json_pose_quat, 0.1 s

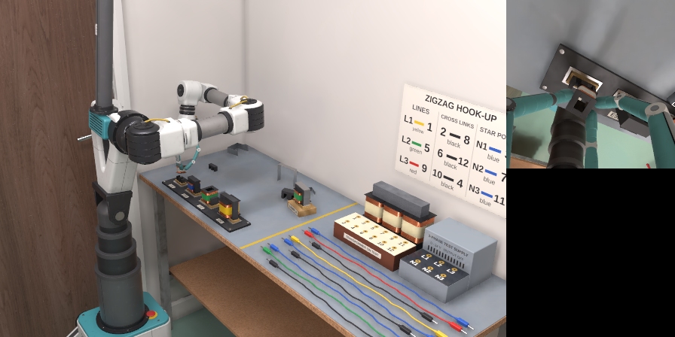R 344 119 881, -23 -17 -96, 6 -99 16, 22, tips 0 -31 200, 9 6 199, -9 6 199. Base. Camera -622 -1761 1837, 51 75 -42, 82 -57 0
{"arm": {"position": [0.344, 0.119, 0.881], "rotation": [0.084, 0.990, 0.018, -0.116], "gripper": 0.022, "thumb": [0.000, -0.031, 0.200], "index": [0.009, 0.006, 0.199], "middle": [-0.009, 0.006, 0.199]}, "base": [0.000, 0.000, 0.000]}

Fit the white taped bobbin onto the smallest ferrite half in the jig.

{"arm": {"position": [0.344, 0.119, 0.880], "rotation": [0.083, 0.990, 0.018, -0.116], "gripper": 0.008, "thumb": [0.000, -0.022, 0.199], "index": [0.005, -0.001, 0.197], "middle": [-0.005, 0.000, 0.197]}}
